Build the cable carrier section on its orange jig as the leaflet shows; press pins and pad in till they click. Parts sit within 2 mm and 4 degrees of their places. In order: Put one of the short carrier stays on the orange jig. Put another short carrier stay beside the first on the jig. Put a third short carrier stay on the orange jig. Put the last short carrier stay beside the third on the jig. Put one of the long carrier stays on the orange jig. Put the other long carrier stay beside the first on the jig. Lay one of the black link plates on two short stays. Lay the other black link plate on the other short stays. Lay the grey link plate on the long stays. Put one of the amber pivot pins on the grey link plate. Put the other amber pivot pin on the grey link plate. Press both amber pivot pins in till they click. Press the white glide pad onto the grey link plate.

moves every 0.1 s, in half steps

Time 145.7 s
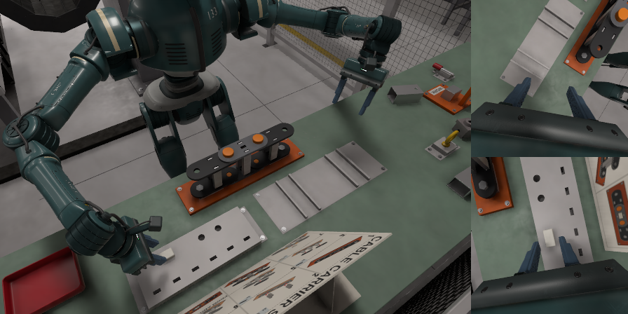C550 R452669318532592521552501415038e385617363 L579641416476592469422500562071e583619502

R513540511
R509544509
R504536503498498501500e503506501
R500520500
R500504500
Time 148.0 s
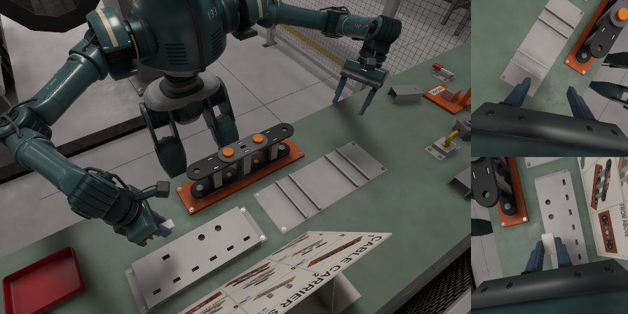C550 R460650327532593520553500415023e383611362 L579641416476592469422500562071e583619502

R554476578502500499500
R558486582
R558490582
R557492583e525494492
R557492583
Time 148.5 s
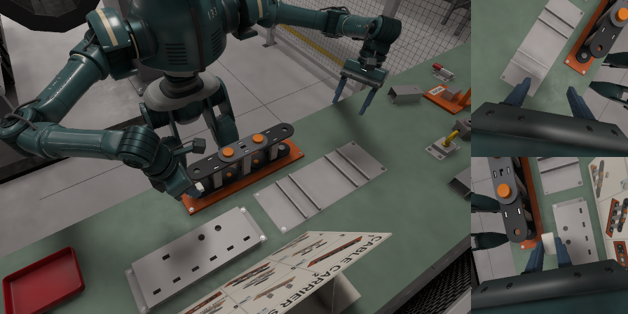C550 R475645349532593520553500415023e388610360 L579641416476592469422500562071e583619502

R556492582
R556492582
R557490583
R557490583
R557492581
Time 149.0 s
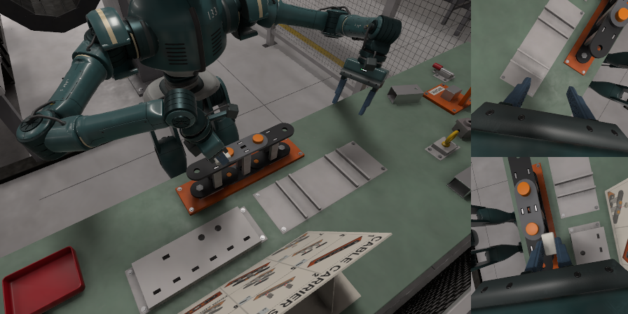C550 R491643372532593520553500415023e401610358 L579641416476592469422500562071e583619502

R557494579
R549504574
R540516560502500499500
R525524535
R509526513
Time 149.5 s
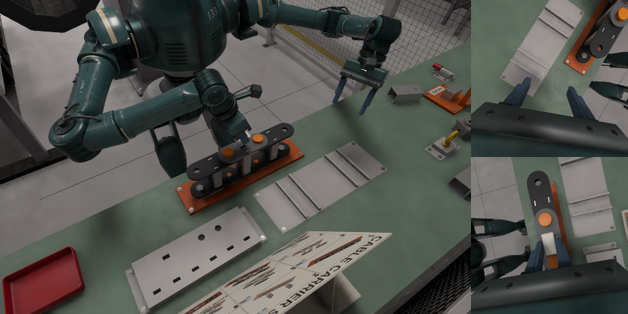C550 R504645389532592520553500415023e416611357 L580641416476592469422500562071e583619502

R502522504
R501514502
R500506500
hold
hold
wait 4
